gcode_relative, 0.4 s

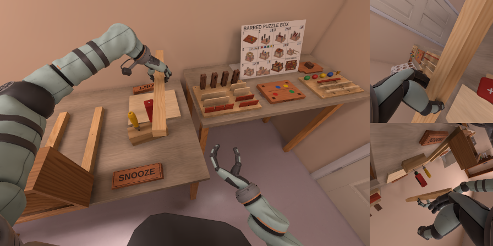R 371 -82 957, 98 -1 19, 1 100 1, 42, tips 13 12 104, 17 67 105, 3 67 105. L 637 191 1012, 30 15 -94, -22 97 9, 34, tips 13 -15 104, 18 -61 105, 3 -62 105. Base. Head 8 44. Camera 135 12 1369, 62 10 -78, 13 -99 -2

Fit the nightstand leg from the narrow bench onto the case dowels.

T1 G91 G1 X0.0 Y0.0 Z0.0 A0.0 B0.0 C0.0 S42.8
T2 G91 G1 X8.3 Y41.8 Z72.9 A-3.2 B-2.8 C-10.1 S19.1
